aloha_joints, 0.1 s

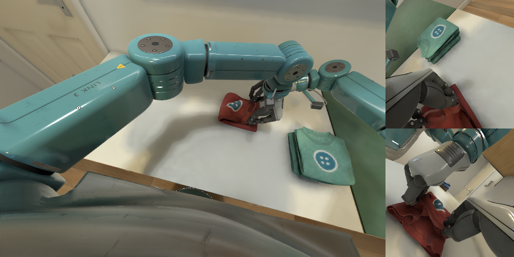R joints 79 42 -74 68 136 -65 -85, 571 -156 47, 0 42 -91, 0 91 42, 0, tips 14 37 125, 21 49 125, 2 50 125. L joints 98 -18 -93 57 89 -76 -15, 464 -149 48, 0 44 -90, 0 90 44, 0, tips 12 -41 125, 21 -45 124, 7 -52 126. Torso joints 200. Base. Head 12 62. Camera 178 13 453, 46 10 -88, 21 -98 0
[1.704, -0.313, -1.615, 0.991, 1.548, -1.323, -0.270, 0.00, 0.012, -0.041, 0.125, 0.021, -0.045, 0.124, 0.007, -0.052, 0.126, 1.379, 0.735, -1.298, 1.190, 2.376, -1.132, -1.475, 0.00, 0.014, 0.037, 0.125, 0.021, 0.049, 0.125, 0.002, 0.050, 0.125, 0.200, 0.000, 0.000, 0.000, 0.210, 1.082]

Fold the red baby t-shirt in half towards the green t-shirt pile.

[1.701, -0.324, -1.617, 0.991, 1.543, -1.322, -0.258, 0.00, 0.019, -0.077, 0.107, 0.018, -0.026, 0.114, 0.005, -0.040, 0.119, 1.378, 0.736, -1.296, 1.185, 2.376, -1.138, -1.479, 0.00, 0.020, 0.071, 0.108, 0.018, 0.026, 0.114, 0.005, 0.039, 0.119, 0.200, 0.000, 0.000, 0.000, 0.210, 1.082]
